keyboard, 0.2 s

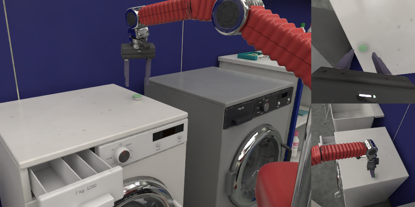R -75 288 1131, -5 97 26, -97 1 -24, 72. Camera 1216, 0 32 95, 100 -1 0

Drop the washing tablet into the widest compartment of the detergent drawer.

> d1 f17 w2
